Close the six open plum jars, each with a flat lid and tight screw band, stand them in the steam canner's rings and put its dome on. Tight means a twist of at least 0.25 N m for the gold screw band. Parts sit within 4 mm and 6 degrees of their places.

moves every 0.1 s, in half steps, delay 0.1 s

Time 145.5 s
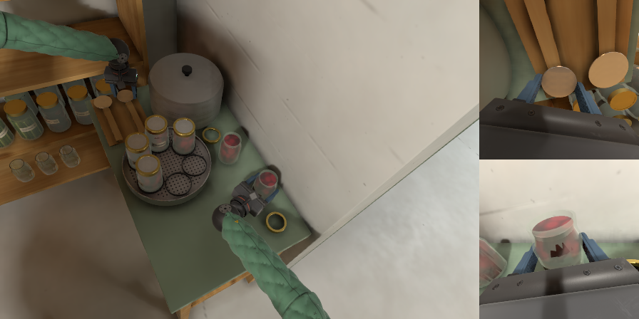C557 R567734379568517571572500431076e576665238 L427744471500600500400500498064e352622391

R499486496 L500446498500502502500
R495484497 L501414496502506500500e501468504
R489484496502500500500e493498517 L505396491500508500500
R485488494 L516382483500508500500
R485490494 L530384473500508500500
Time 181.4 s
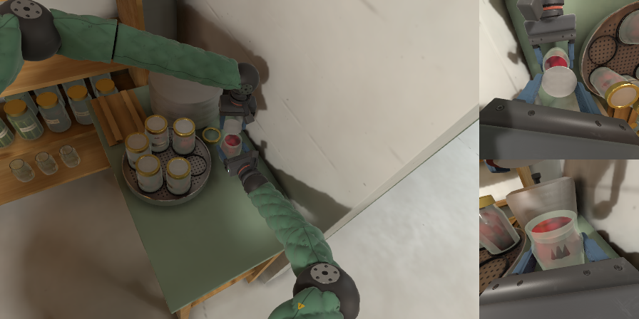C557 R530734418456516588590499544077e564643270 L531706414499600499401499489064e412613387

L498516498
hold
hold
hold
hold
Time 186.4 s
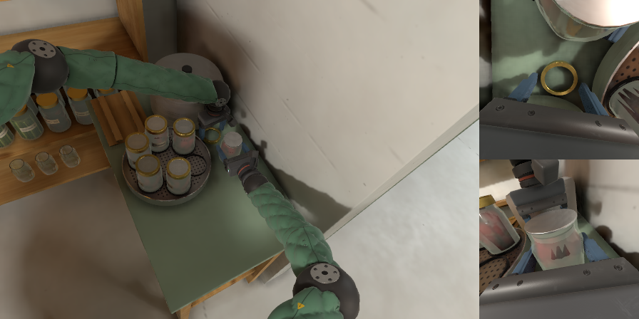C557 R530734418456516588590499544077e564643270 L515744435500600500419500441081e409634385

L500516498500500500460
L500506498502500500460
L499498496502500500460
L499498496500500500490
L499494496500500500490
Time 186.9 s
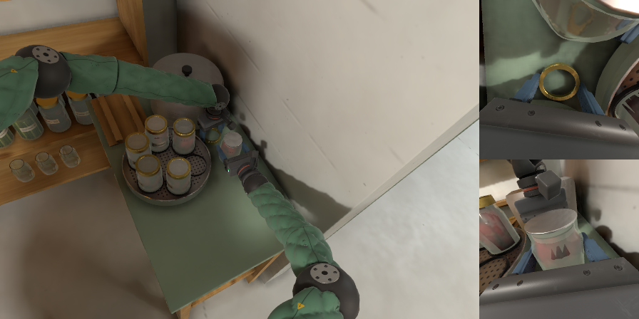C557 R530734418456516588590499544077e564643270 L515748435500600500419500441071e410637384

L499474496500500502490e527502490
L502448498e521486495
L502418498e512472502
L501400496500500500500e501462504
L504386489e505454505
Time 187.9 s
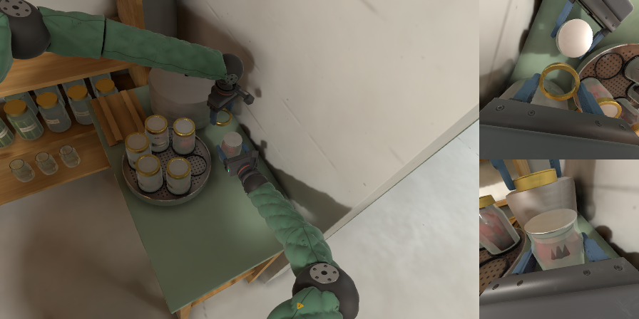C557 R530734418456516588590499544077e564643270 L522708426500600501441501419071e404614389

L556490430498440502500
L544508444500464500500
L523522468500484500500
L506526487
L497518496
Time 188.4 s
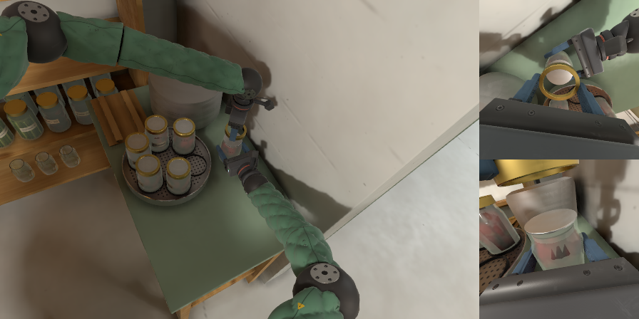C557 R530734418456516588590499545077e563643270 L533709413499600500477500403071e414612386

hold
hold
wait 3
L500496498
hold
hold
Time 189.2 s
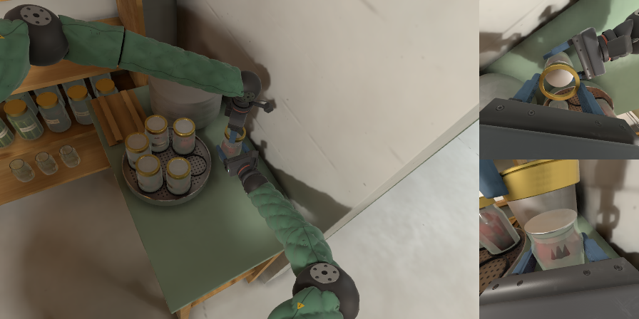C557 R530734418456516588590499545077e564643270 L533711413500600500477500403071e414614386

L499504496
L498512498
L498516498
L498516498
L497516496502500500500
L497516496
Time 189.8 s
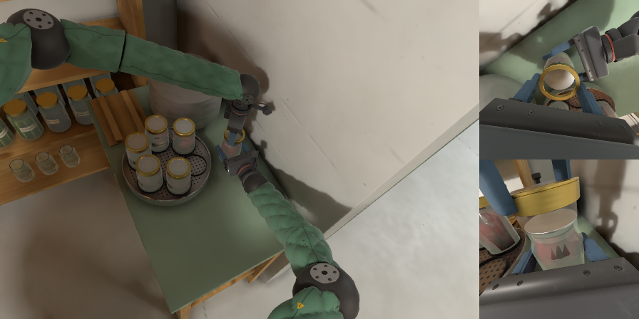C557 R530734418456516588590499544077e564643270 L533714413500600500476500403071e415616386

L500516498e530524487
L500516498
L499514496
L499510496500506500500
L500506498500536500500
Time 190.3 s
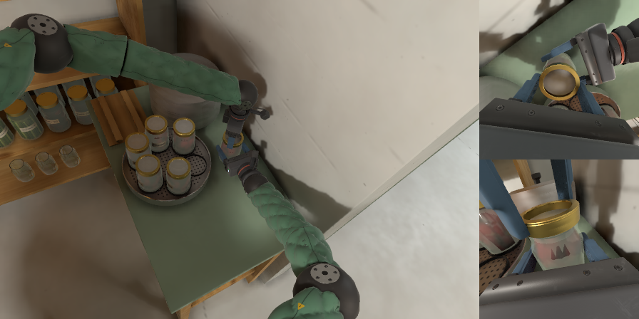C557 R530734418456516588590499544077e564643270 L532720413500600500477500403071e415619385

L500502498500572500500e526524488
L502502498500594500500
L502502498500604500500e526526488
L502502498500610500500
L500502498500610500500e522522488
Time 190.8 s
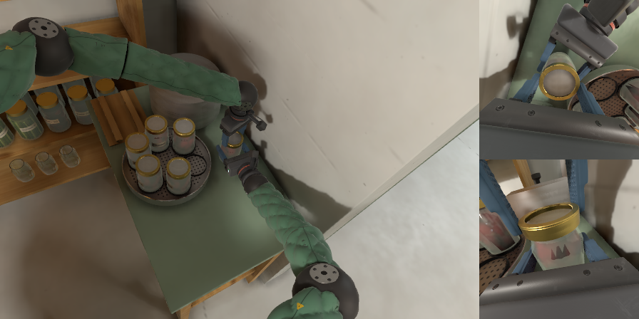C557 R530734418456516588590499544077e564643270 L533720413500600500423500436071e416620385

L499502496500608500500
L501502496500610500500e526524488
L501502496500608500500
L499502496500610500500e524524488
L499502496500608500500
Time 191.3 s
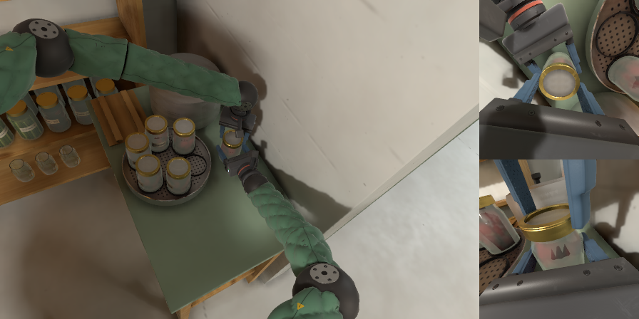C557 R530734418456516588590499544077e564643270 L533721413500600500405500532071e416621385

L499502496500610500500e529524489
L499502496500610500500
L499502496500610500500e524524488
L499502496500610500500
L499504496500610500500e526522488
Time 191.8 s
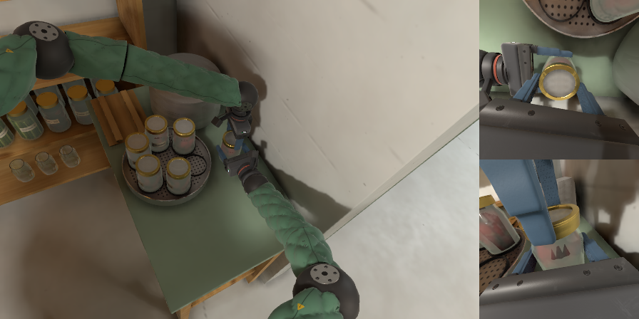C557 R530734418456516588590499544077e564643270 L533721413500600500476500597071e415622385

L497502496500608500500
L497504496500610500500e522522488
L498504498500610500500
L498504498502608500500e529520489
L498504498502608500500
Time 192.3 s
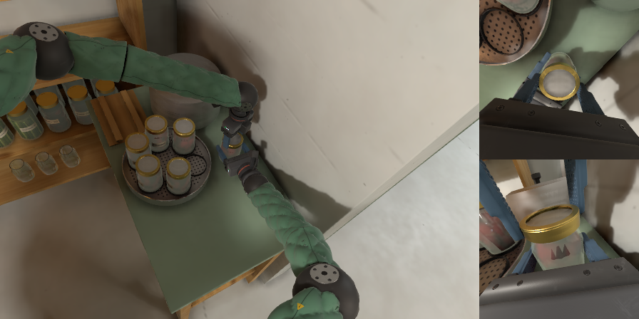C557 R530734418456516588590499544077e564643270 L533721412500600500570500571071e415623385

L498504498502608500500
L498504498500608500500e522522488
L498504498500608500500
L498504498502610500500e525520490
L498504498502612500500
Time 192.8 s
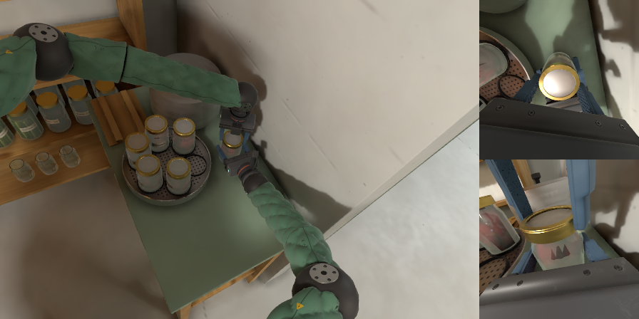C557 R530734418456516588590499544077e563643270 L533721412500600500598500480071e415623385

L500504500500602500500e526520488
L500504500500592500511
L500504498500562500500
L500504498502526500500
hold
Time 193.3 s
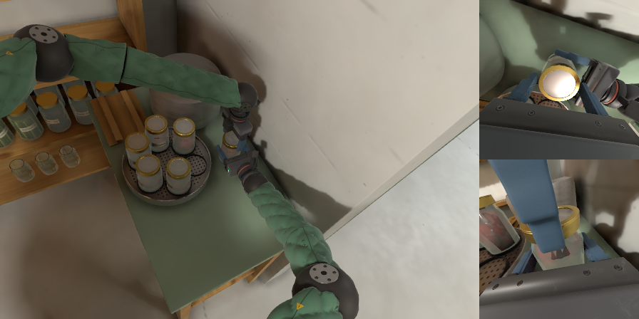C557 R530734418456516588590499544077e564643270 L533722413500600500550500413082e415624385

L497494496500498500500
L497492496500470500500
L500490498500434500500e529510489
L502492498500410500500e526508488
L502494498500398500500e526514488
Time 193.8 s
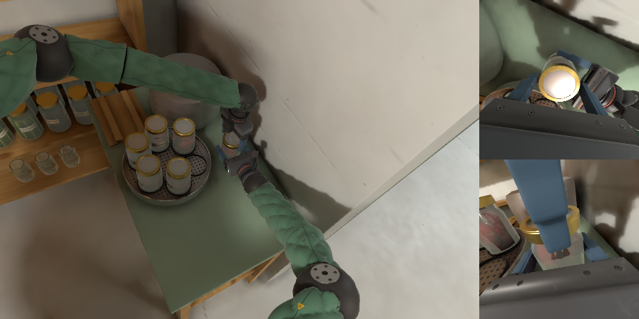C557 R530734418456516588590499544077e564643270 L533722413500600500573500432082e415623385

L500498498502394500500
L500496498502392500500e522516488
L499496496500392500500
L499496496500392500500e524514488
L497498496500392500500
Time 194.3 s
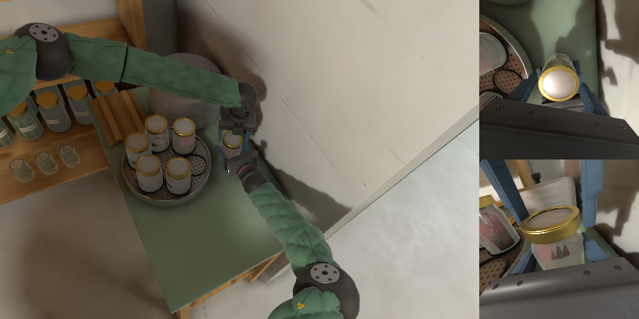C557 R530734418456516588590499544077e564643270 L533721413500600500599500514082e415623385

L500494498500394500500e529514489
L500496498500394500500
L500496498500396500500e531514489
L499498496500392500500
L500494498500394500500
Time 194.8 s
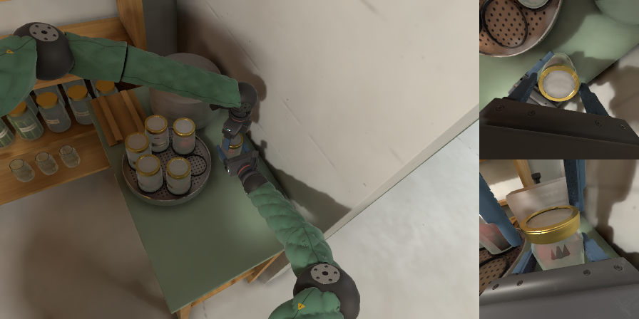C557 R530734418456516588590499544077e564643270 L533722413500600500541500591082e415623385

L499496496500398500500e524516488
L500496498500408500460
L499496496500440500460
L497498496500476500460
L499498496500496500490
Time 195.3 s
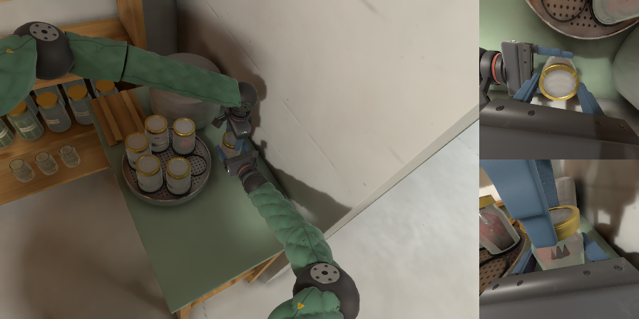C557 R530734418456516588590499545077e564643270 L533721413500600500459500591071e415623385

L500498498500504500490
L500500498500530500490e526514488
L498500498500566500500
L497502496502592500500
L498502498502606500500e527520490
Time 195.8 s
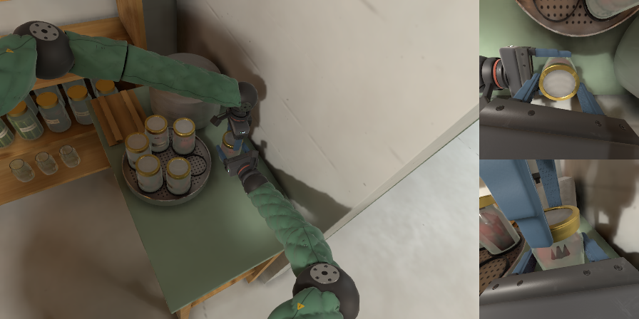C557 R530734418456516588590499544077e564643270 L533721413500600500489500599071e415623385

L498502498500612502500
L498502498500610502500e524520486
L498502498502614500500
L498502498500612500500e522520488
L498502498500610500500
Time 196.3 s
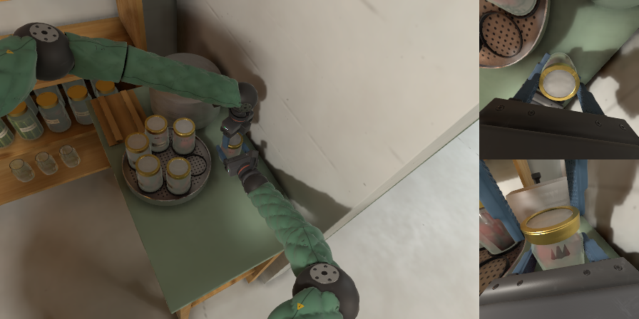C557 R530734418456516588590499544077e564643270 L533722413500600500573500568071e415623385

L500502498502610500500e522520488
L500502500502614500500
L500502500500610500500e526520488
L500502500500604500500
L500500498502588500500
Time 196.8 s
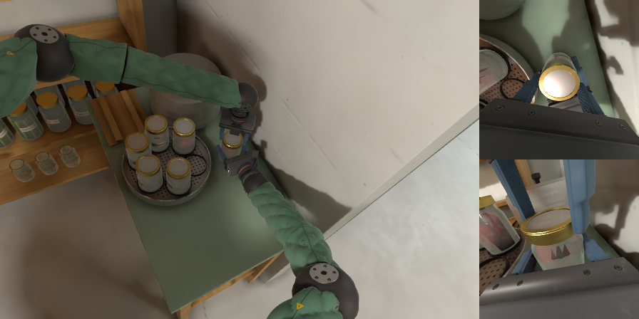C557 R530734418456517588590500544077e563643271 L533722413500600500596500473071e415624385

L500500498502574500500e520518489
L500500498500558500500
L499500496500538500500
hold
hold
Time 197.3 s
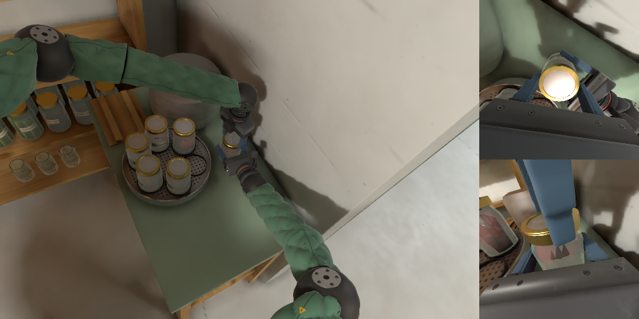C557 R531734418459516590591500541077e564645269 L533722413500600500568500426071e415624385

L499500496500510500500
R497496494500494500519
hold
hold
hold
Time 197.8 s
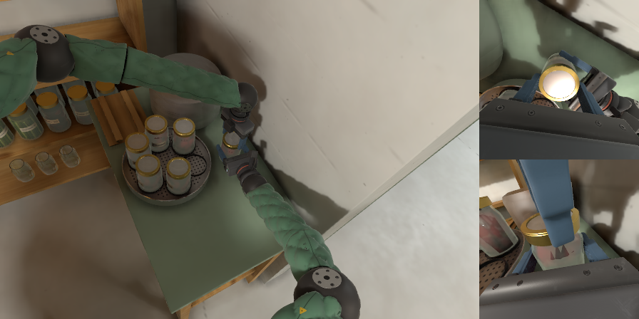C557 R531734418459517590591500541085e564644269 L533722413500600500566500425071e415624385

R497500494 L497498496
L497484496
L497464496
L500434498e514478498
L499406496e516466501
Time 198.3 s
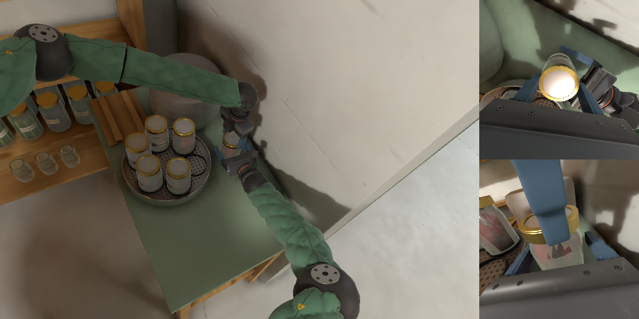C557 R530734418457517589590500544096e564643270 L533720413500600500563500423071e414623385

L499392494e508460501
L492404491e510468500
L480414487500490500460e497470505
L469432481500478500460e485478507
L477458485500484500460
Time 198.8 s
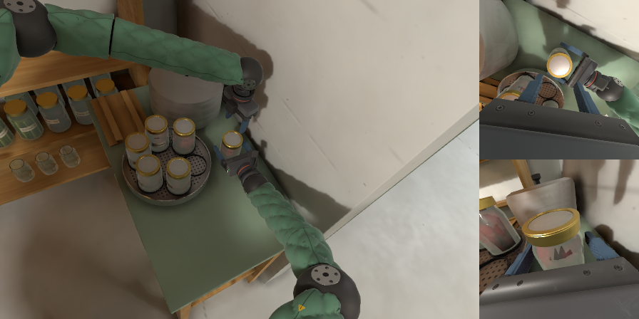C557 R530734418457517589590500544096e564643270 L531696411500600501566500425055e408609388

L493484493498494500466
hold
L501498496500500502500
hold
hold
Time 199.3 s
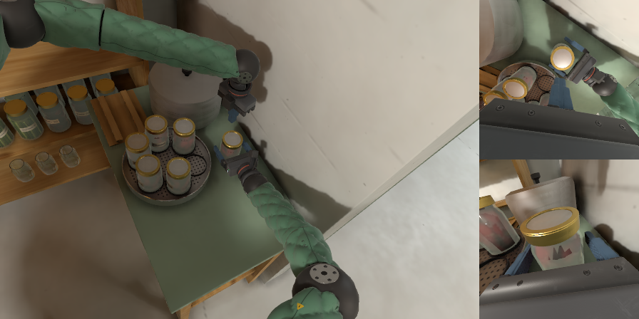C557 R530734418457517589590500544096e564643270 L528691410500600500571500430000e405607389

hold
R497494496 L502500498500482500512
L506504501500460500540
L513510504500436500540e537520488
L515512506500420500540e541518487
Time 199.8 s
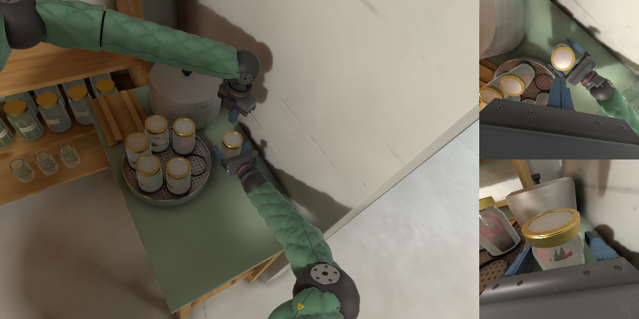C557 R530733418457517589590500544096e564643270 L528692410500600500580500440010e405607389

L515516504502412500540e541522487
L511520502502418500534e537526488
L509530503500442500500
L506546501500472500500
L502550500500490500500
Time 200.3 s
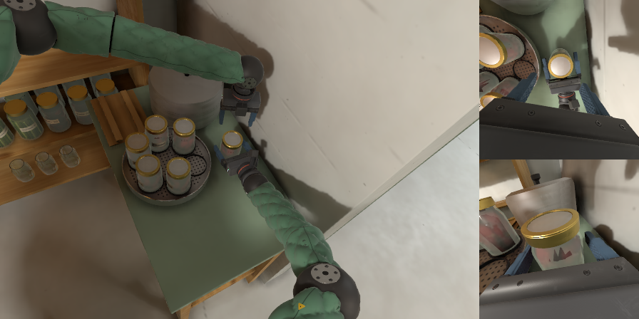C557 R530733418457517589590500544096e564642270 L532698412500600500600500506084e410610388

L500536498
L500518498
hold
hold
hold
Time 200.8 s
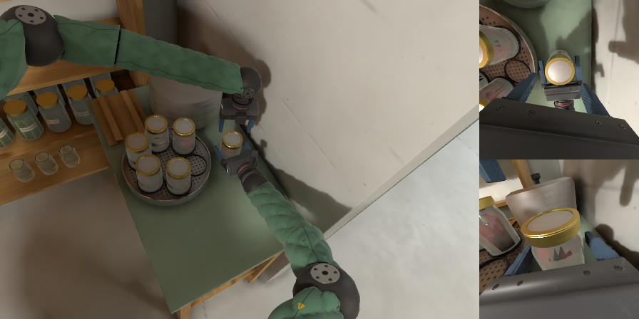C557 R530733418457517589590500544096e564643270 L532707412500600500599500511084e412615387

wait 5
L500496498
hold
hold
hold
Re486516514 L499506496
L500516498
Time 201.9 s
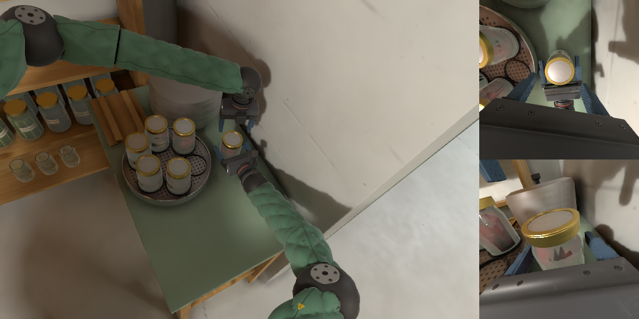C557 R530733418457517589590500544096e564643270 L532707412500600500599500510084e412615387

L500522498
L502518498
L499520496
L500520498
L500522498
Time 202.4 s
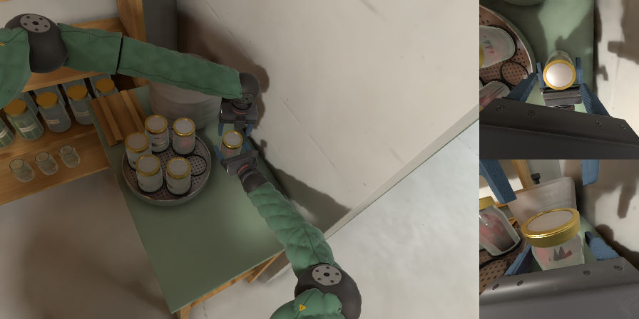C557 R530734418457517589590500544096e564643270 L532713413500600500599500511084e412620386

L499524496
L500524498502500500500
L500522498e530524487
L499518496
L499512496
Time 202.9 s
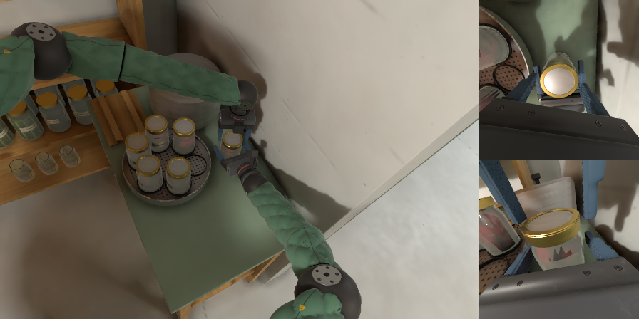C557 R530734418457517589590500544096e565643270 L533721413500600500599500511084e414624385

L500506498
hold
hold
L499496496500500500460
L499496496500500500460
L500496498500500500460
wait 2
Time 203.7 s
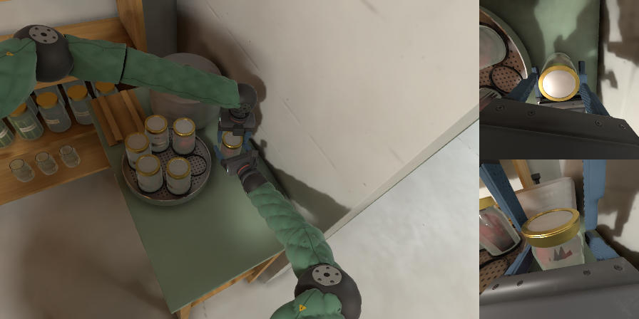C557 R530733418457517589590500544096e565643270 L533722413500600500599500510084e414625385

hold
L499496496500500500460
L499496496500500500490
L499496496500500500490
L499496496500500500490
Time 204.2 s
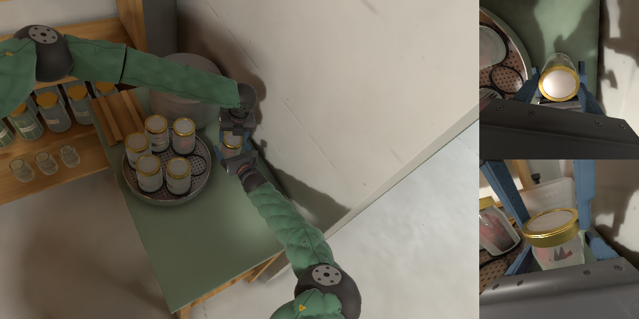C557 R530733418457517589590500544096e565643270 L533722413500600500599500511072e414625385

hold
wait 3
L499476496500502500500
L499452496500504500500
L500422498500504500500e514472498
L500400498502506500500
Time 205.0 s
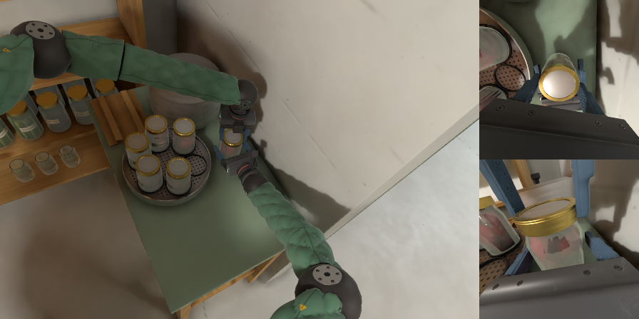C557 R530734418457517589590500544096e565643270 L532717412500600500600500509072e413623386

R499496494 L497388494502508500500
L488394490500508500500
L468402479500508500500e477462508
L448418466500508500500e459462513
L428438455500508500500e441476514
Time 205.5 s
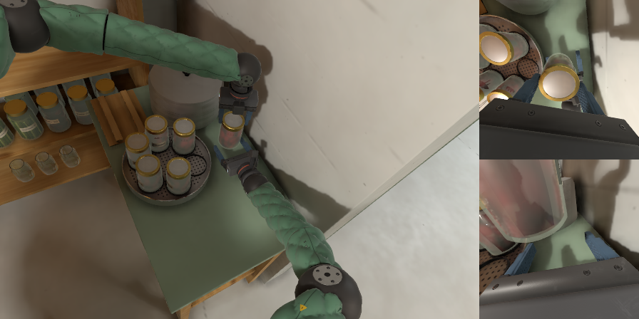C557 R530734418457517589590500544096e565643270 L528692409500600500600500502072e406609389

L419454450500508500500e435486513
L416466447500508500500e435492511
L419476448500508500500e440498508
L434498456500506500500e452504504
L452524467e474518502
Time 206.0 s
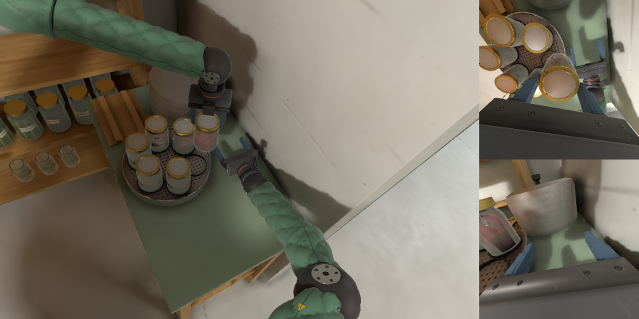C557 R530734418457517589590500544096e565644269 L505684396501600501600499494072e380602393

L474542480e496532503
L488550490e512534502
L493560493e518540499
L497556496e522542498
L500538498500502500500e524534498
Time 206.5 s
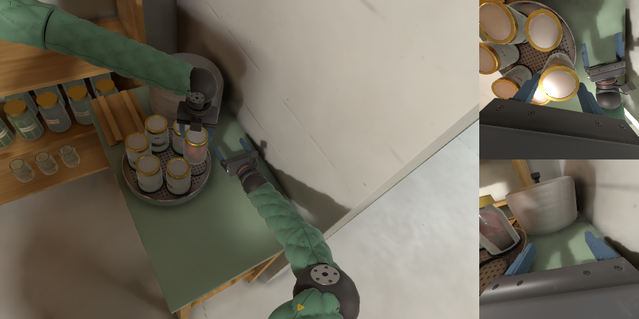C557 R530734418457517589590500544096e564644270 L501698394500600500600500494072e378607393

L499526496e524526498
L499508494e522516498
L499498494e520510499
hold
hold
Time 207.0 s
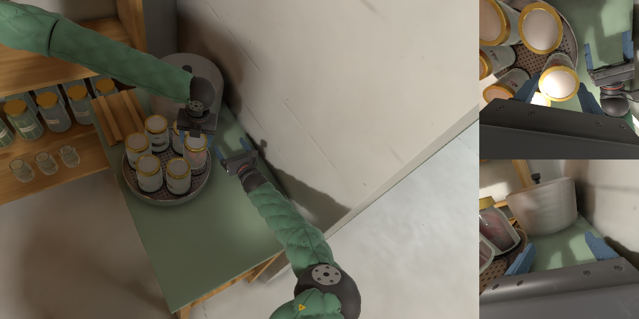C557 R530733418457517589590500544096e565643270 L501704394500600500600500493072e379611393

hold
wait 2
L499498496
L501504496
L501506496
L501504496
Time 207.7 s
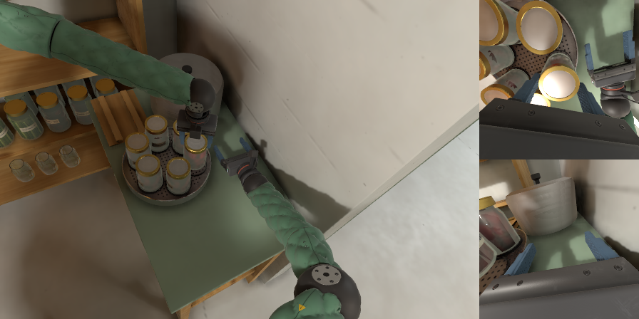C557 R530733418457517589590500544096e565643270 L501706394500600500600500493072e379611393

L500506498
L499506496
L501506496
L501506496
L500506498
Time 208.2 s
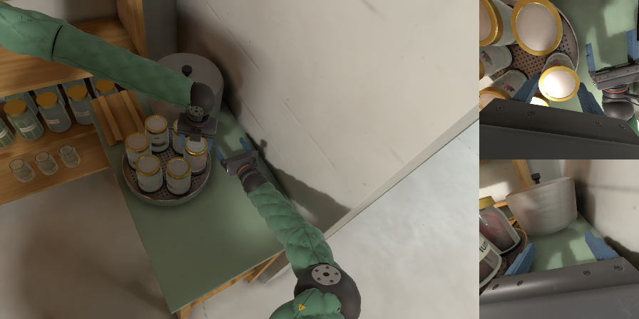C557 R530734418457517589590500544096e565643270 L501709394500600500600500493072e380613393

L500506498
L499504496
L499502496
L500498498
hold
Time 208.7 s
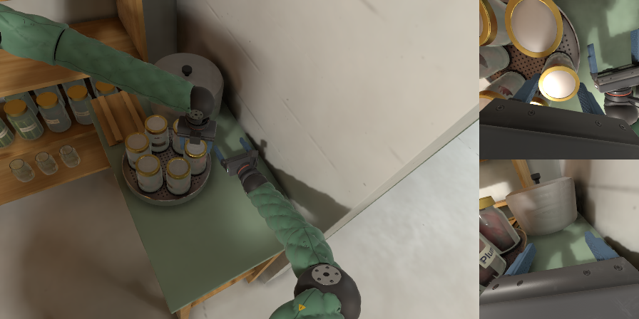C557 R530734418457517589590500544096e565643270 L501712394500600500600500493072e380615393

hold
L501500496500500500513
hold
hold
hold
R501496494 L498494498500498502500
